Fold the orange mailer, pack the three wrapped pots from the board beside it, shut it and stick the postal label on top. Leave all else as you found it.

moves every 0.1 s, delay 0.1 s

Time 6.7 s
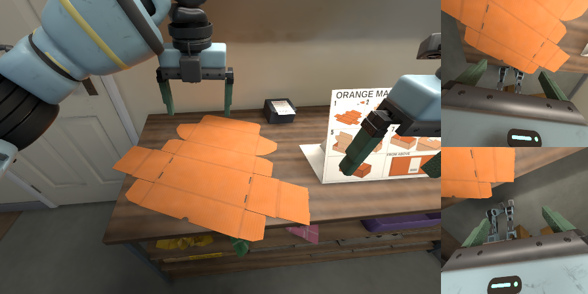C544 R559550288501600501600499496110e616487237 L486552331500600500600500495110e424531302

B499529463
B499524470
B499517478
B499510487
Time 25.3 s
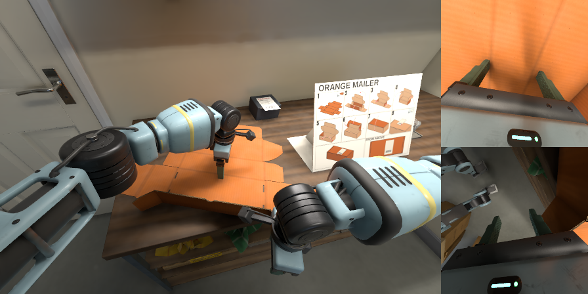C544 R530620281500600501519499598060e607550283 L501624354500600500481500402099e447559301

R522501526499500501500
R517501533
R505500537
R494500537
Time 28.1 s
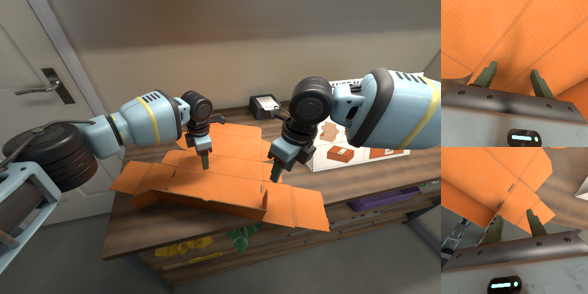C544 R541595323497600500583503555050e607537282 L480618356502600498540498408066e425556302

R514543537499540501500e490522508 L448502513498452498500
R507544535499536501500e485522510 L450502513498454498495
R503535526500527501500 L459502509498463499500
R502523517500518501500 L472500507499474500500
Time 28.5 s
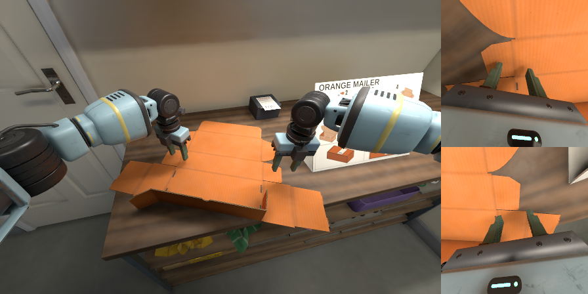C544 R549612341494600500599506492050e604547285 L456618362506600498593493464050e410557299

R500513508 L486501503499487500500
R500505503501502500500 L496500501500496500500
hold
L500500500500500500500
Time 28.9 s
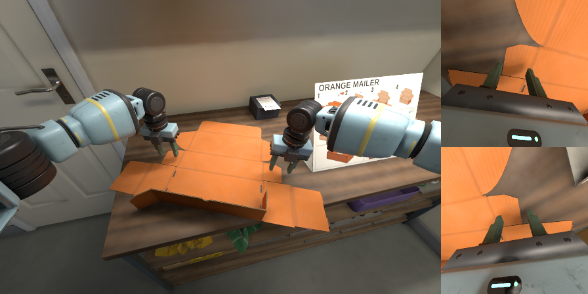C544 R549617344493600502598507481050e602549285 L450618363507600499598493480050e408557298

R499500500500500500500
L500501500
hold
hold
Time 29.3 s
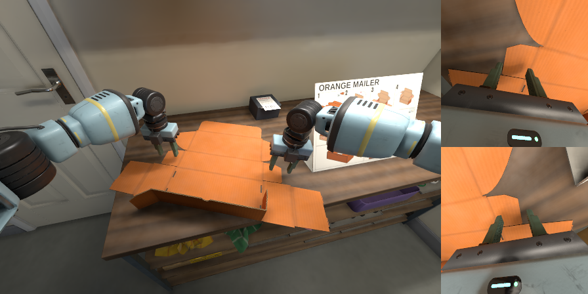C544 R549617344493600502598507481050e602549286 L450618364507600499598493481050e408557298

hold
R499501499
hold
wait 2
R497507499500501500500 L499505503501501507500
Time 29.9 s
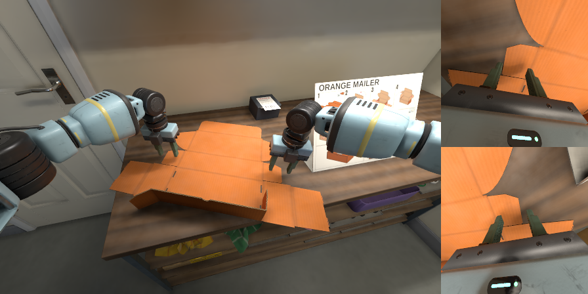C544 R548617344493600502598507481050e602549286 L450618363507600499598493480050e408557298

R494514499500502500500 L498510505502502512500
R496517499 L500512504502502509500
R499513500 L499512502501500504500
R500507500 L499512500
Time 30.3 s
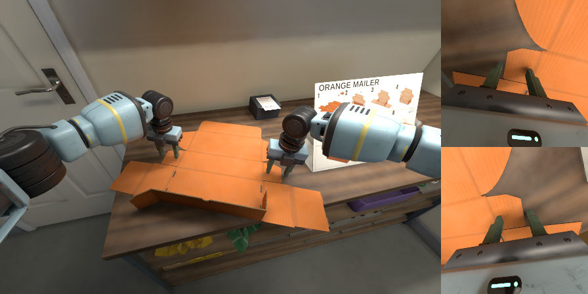C544 R547622344493600502598507479050e601551286 L450622365496600501598504478050e413557299

L500510499e501501500
L500510500
hold
hold
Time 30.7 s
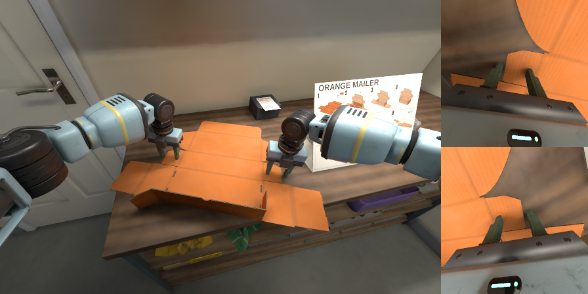C544 R547623344493600502598507479050e600552287 L450623366496600501598504479050e413557300

R496503502
R493503504 L500510499
R491503505
R491503506
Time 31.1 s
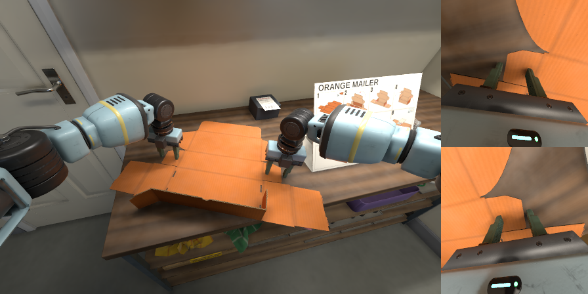C544 R546623345494600502598506479050e599552287 L450623366496600501598504479049e413558300

R494503504500499501500
hold
hold
R494498503
R493492503
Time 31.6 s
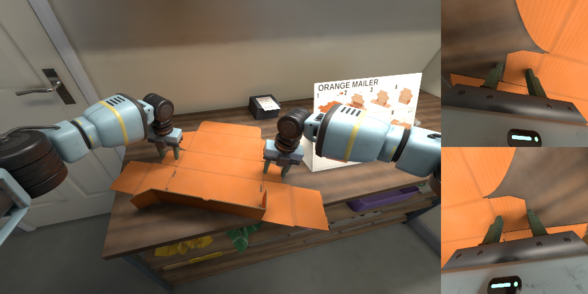C544 R545623346494600502598506479051e598552288 L449623366496600501598504479049e413558300

R491485504e497490502
R488480504 L500510500500501501500
R481477505
R475479505
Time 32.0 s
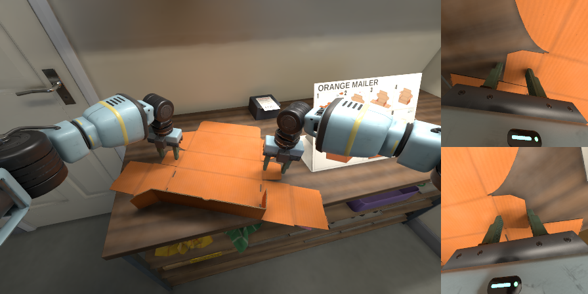C544 R544618346495600502598506479051e597549289 L449624366496600501598504479049e413558300

R466483507 L501510499
R459490508
R455504509
R457519509e466509510
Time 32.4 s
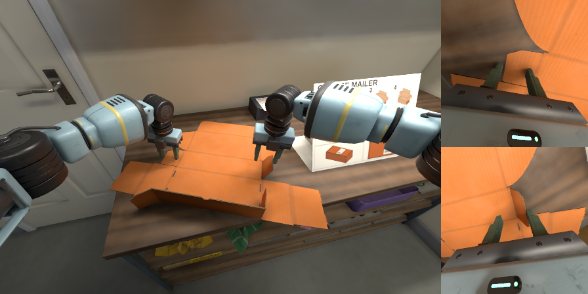C544 R533608349495600502598505479051e589545293 L449624366496600502598505479049e413558301

R466533507
R478540505 L500510499499500501500
R486532504 L500508499498500495500
R492522503 L500506499497500490500
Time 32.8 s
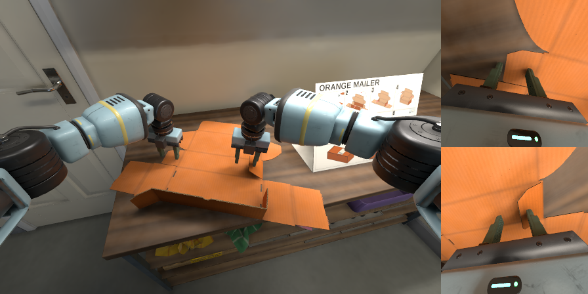C544 R519617351494600501598506480050e575550296 L450623366496600501598504479049e413557300

R497512502 L504505499498500492500
L507504498
L510503498
L510503498
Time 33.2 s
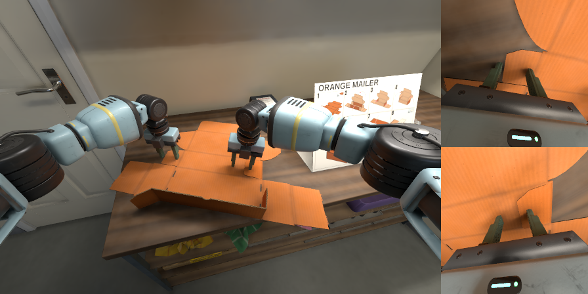C544 R517621352494600502598506479050e573553296 L450624365506600499598494479051e411559299

L508503499
hold
hold
L507498499
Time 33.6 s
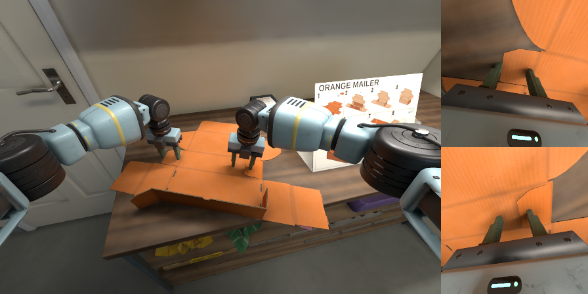C544 R517621352494600502598506479050e573553296 L451624365505600500598495479051e412559299

L507493499
L509486499
L512481499
L519479498
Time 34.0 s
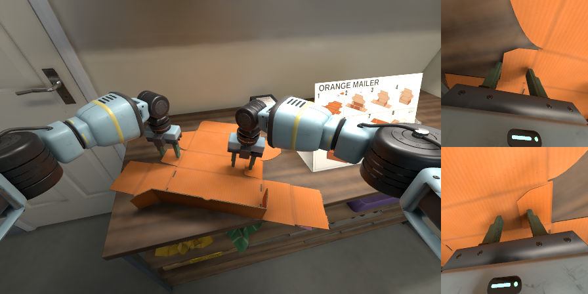C544 R517621352495600501598506479050e573553296 L452619365505600500598495480052e411557299

L526479496
L535483494
R498508500 L542491492e516493505
L546505491e521501505
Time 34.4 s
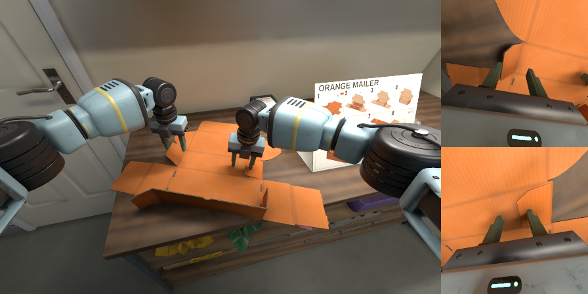C544 R517621352494600502598506479050e573553297 L462608363504600500598496480051e416552302

L545519492e523510504
L535534494
L523541496
L515533498
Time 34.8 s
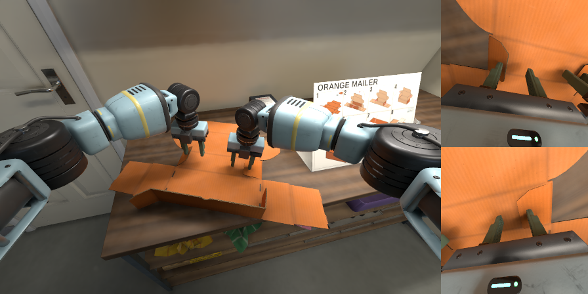C544 R516620352494600502598506480050e572553296 L476616359505600499598495479050e423554302

L508522499
L503512500
R499506500 L501508501
R502496500 L498497501
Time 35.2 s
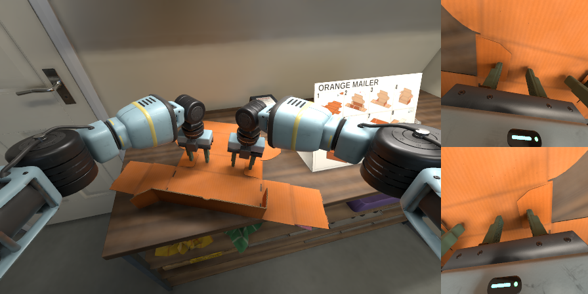C544 R517621352494600502598506480050e573553296 L479621359506600499598494479050e427559302

R509484499 L493485502499500499500
R522474497498500500500e522482496 L480474506499500500500
R534474494496500499495 L468473507497500502500
R540490493491500498500 L461483510495500505500
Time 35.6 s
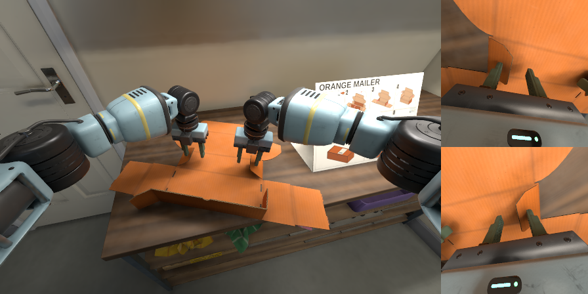C544 R523613350494600500598506480050e578549295 L473614360505600498598494479050e423556302

R538508495488500497500 L463494511494500507500
R523519497489500498500 L478499507
R508520499492500500500 L492502502
R500513499
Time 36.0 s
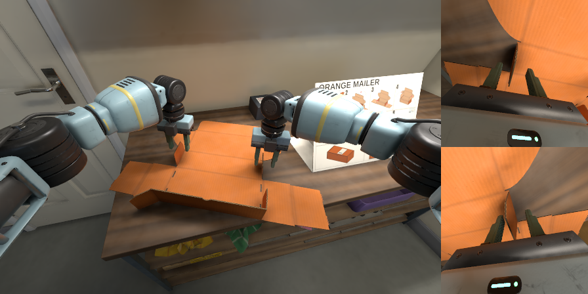C544 R536617348496599486598501479045e583550293 L461611364499600492598500479050e423553302

hold
R500501500500500500500
hold
R500501500500500500478
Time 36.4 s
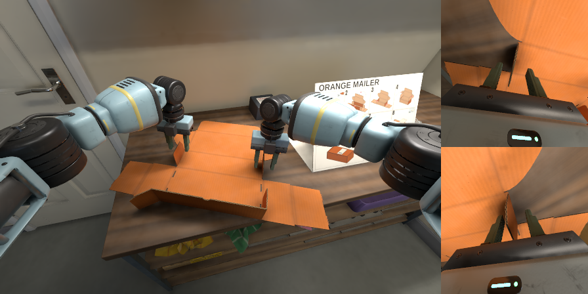C544 R536619348496599483598500479045e581552294 L461612364499600492598500479050e423553302

R499500501 L500501499499500500500
R498500502500499500460 L499501498498501500496
R497500503 L499501498497501500500
L499501497497500500500
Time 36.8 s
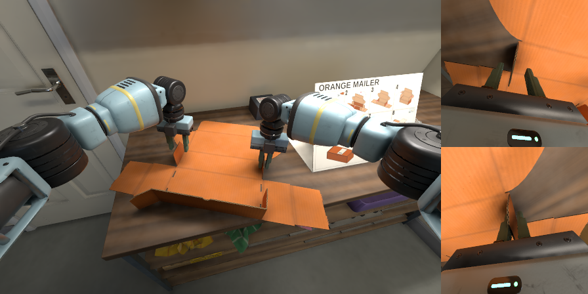C544 R536619349496599483598500480005e580552294 L461612363498599490598499478046e424553302

R499501501 L499501496497500500500
R500501500501500500500 L498501496497501500494
R500499499508500498500 L498501496497501500500
R500497498515500497500e525486495 L498501496496501500500
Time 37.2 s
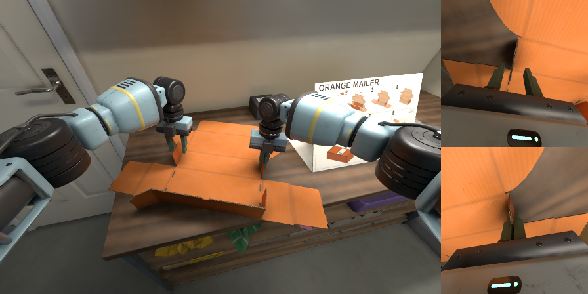C544 R535618349497599485598500480002e579552294 L460612362498599486597498478040e425553302

R500496497520499496500 L499501496496500500500e504498500
R500496496521499496500 L499501497497500500494
R500496496521500496500 L498501498498501500500
R500496495522500496500 L499502497497501500500
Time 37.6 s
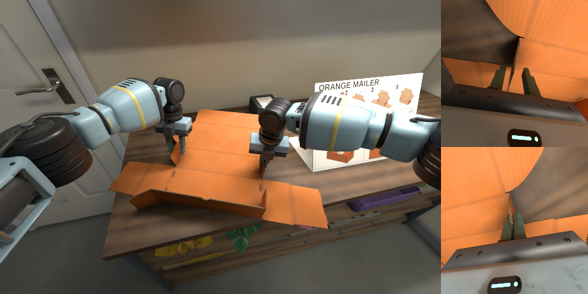C544 R535616348502599512598500480002e589546292 L459612360498598481597497477034e426553302

R500496495522499495500 L499501498
R499496494522499495500 L499500498499500500500
R499497494520500496500 L499500499499500500500
R499498495517500497500 L500501499499500500466
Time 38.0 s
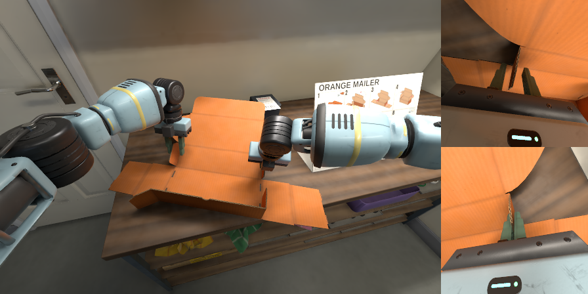C544 R534613345508591541598500480002e596543289 L459613359498598478597497477034e426553302

R500500497511499498500
hold
R500502500501500499500
R500502501
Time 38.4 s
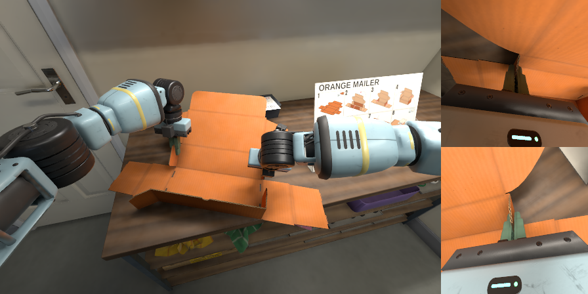C544 R534612344509585552598501481002e597543288 L459613359498597478597496477003e427553302

L500500500
R500502501501500500520
L500500500500501500500
hold
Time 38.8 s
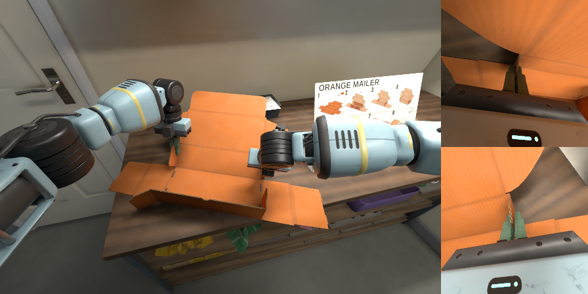C544 R534612344510585552598501480011e597543288 L459613359498597477597496477002e427553302

hold
R500498499
R499489493
R498478487e505485497 L500501501502500500500
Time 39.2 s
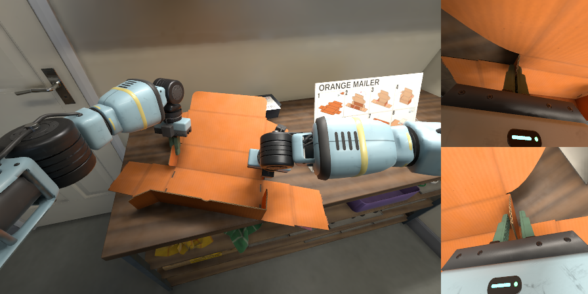C544 R534611343510585552598501480022e597542288 L459613359499597476597496477002e427553302

R496470482e503480497 L499500499507501499500
R496466479e504480496 L499499497513501497500
R503467477497499503494e516482489 L497499495517501496500
R520474475491498510500 L498500493519502495500
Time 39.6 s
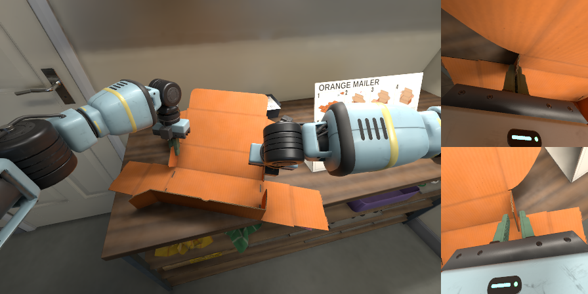C544 R533599335509585552598501481022e599536287 L459612358501599487597496476002e419553301

R537482474485497516488 L498500492521502495500
R546488474482495519500 L499501491521502495500
R548490474481495521490 L498502490521502495500
R548490475481495521500 L498503490521502495500
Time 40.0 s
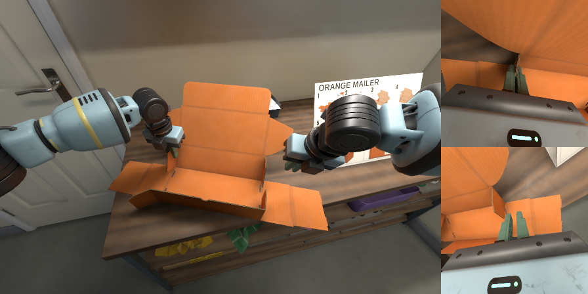C544 R551591323483594530596523484003e625536265 L458611354509597521596497472002e395555293

R547493477483496522495 L498504490521502495500e468505479
R547503480487496522500 L498506490520502496500
R546515486492497521500 L498508491518501496500
R542527492498498520500 L497508493512500495500
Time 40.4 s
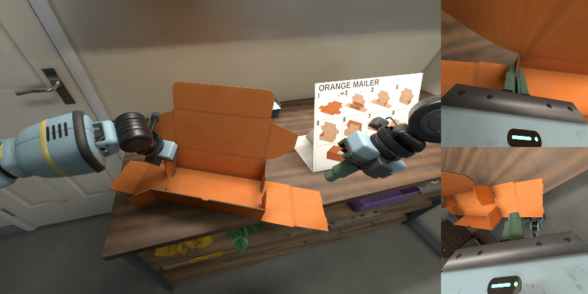C544 R571592314453587511586548484000e638543243 L457611350517585550595499470002e382558284

R535530496501500517500 L497508496505500493500
R525524498502500511500 L495507498499500490500
R515515500502500507500 L494507500496500488500
L494507500495500487500
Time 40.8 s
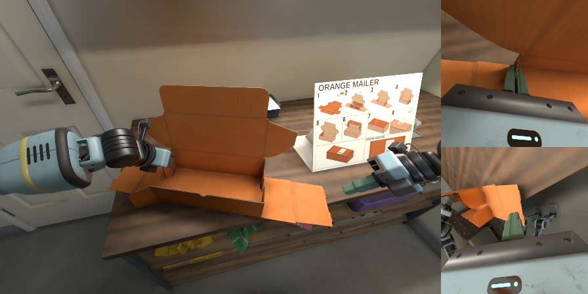C544 R582602313437577513575564486000e641548234 L455611350528580554594488469002e376560279

L495507500496499490500
hold
hold
R488505500
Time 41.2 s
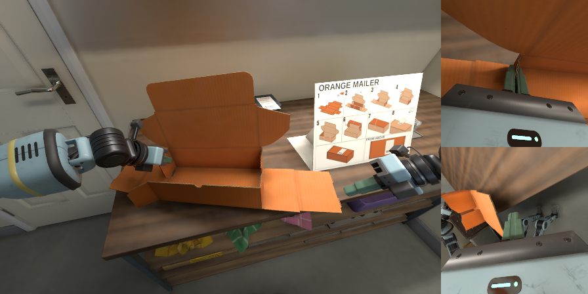C544 R582602313437576513575565486000e641548234 L454611350534578552593479470002e374560276

R475510501499501500500e497500511 L499506499498500499500
R470519502e496501514
R472524505e494503519
R474523505e493507519 L501506499498499503500
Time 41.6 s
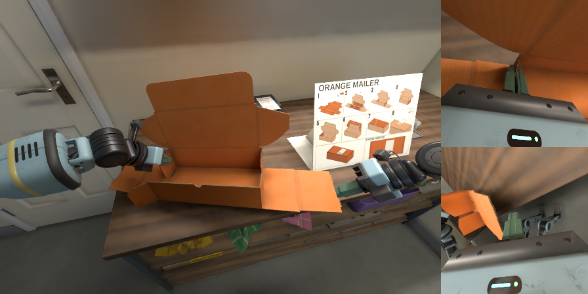C544 R571609314437576513575565484000e639549240 L454611350535578552593479469002e374560276

R475515506e493505518 L502506499497499506500
R475505505501501499500e494501515 L505506499496500512500
R475497505 L506505500495501516500
R479491505500500500500 L505505500496501514500e519492519
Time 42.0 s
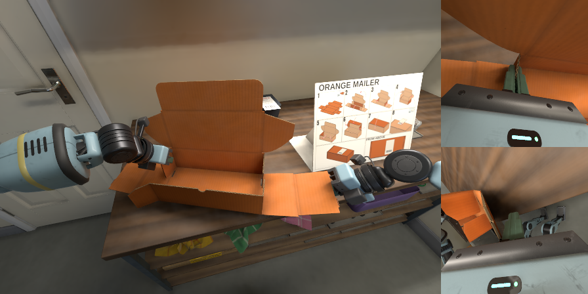C544 R561612316437577514575564484000e636550247 L456611350522584550595493470002e380558282

R483489505500500501500 L503506499497500508500
R481482505501500503500
R477477505501500504500
R475479505501500504500 L500506498499501501500
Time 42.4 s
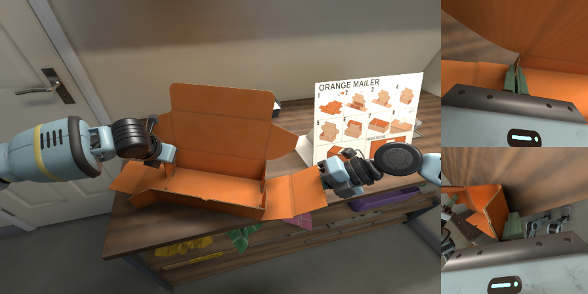C544 R553606318435575514573567485000e635549250 L457611350516586549596499471002e383556285

R474485506501500504525 L500506498500501501500
R472492506501500504500 L499507497503500500500
R472498506500500503540 L499507496505500499500
R473502505500500502540e488498519 L499508496506501499500
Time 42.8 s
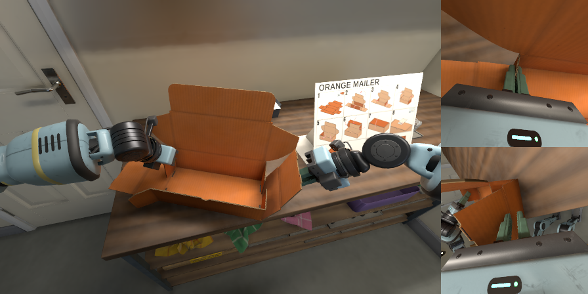C544 R542601320431571515569571486020e632548255 L457611350517583553596499470002e382557284

R477503505501500502535e489499516 L499508496505501500500
R486502504 L500507497503500500500
hold
R499501501500500500500 L501507499
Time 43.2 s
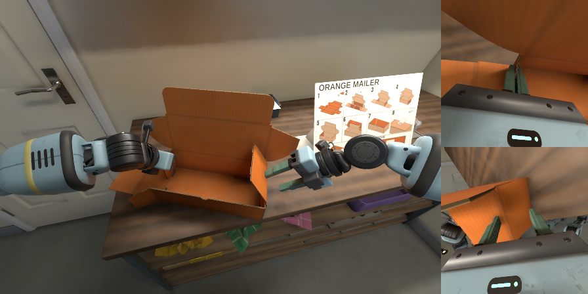C544 R535602322429569515568572486061e628549261 L456611349518579559596499471002e379559281

hold
R497499501
R490494499500500501500
R481490497
